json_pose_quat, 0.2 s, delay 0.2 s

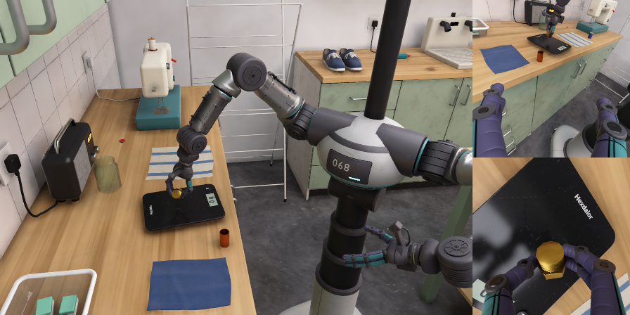R 340 -386 64, 20 -21 -96, 27 -93 26, 19, tips 0 -15 95, 8 14 96, -8 17 97. L 332 120 163, -4 -93 -36, -99 0 10, 83, tips 0 50 96, 8 -49 97, -8 -49 97. Camera 898 252 671, -68 -53 -51, -61 79 0
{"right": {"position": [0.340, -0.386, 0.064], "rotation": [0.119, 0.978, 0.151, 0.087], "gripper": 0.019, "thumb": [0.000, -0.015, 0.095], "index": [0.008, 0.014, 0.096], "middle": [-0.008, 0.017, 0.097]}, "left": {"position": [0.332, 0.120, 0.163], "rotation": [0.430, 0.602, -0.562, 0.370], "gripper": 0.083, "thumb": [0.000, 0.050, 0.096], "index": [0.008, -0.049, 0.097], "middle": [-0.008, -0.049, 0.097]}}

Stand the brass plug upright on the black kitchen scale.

{"right": {"position": [0.339, -0.387, 0.067], "rotation": [0.131, 0.970, 0.061, 0.197], "gripper": 0.005, "thumb": [0.000, 0.002, 0.087], "index": [0.008, 0.002, 0.091], "middle": [-0.008, 0.000, 0.091]}, "left": {"position": [0.332, 0.120, 0.162]}}
